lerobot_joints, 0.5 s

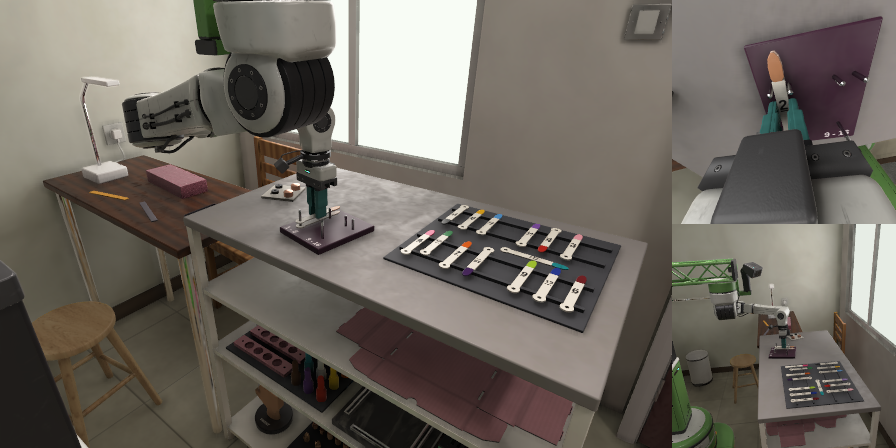R joints -92 76 100 112 -74 -86 -10, 648 216 891, 0 0 -100, -19 -98 0, 15. Torso joints 439. Base. Camera -81 -412 1321, 71 56 -44, 61 -79 -1
{"j1.pos": -92.5, "j2.pos": 76.3, "j3.pos": 99.6, "j4.pos": 111.9, "j5.pos": -73.6, "j6.pos": -86.3, "j7.pos": -10.1, "grip.pos": 16, "t1.pos": 439.0, "forward.pos": 0.0, "left.pos": 0.0, "turn_left.pos": 0.0}

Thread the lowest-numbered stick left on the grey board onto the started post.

{"j1.pos": -92.4, "j2.pos": 75.6, "j3.pos": 100.5, "j4.pos": 111.2, "j5.pos": -72.5, "j6.pos": -85.7, "j7.pos": -9.7, "grip.pos": 10, "t1.pos": 439.0, "forward.pos": -0.1, "left.pos": 0.0, "turn_left.pos": 0.0}
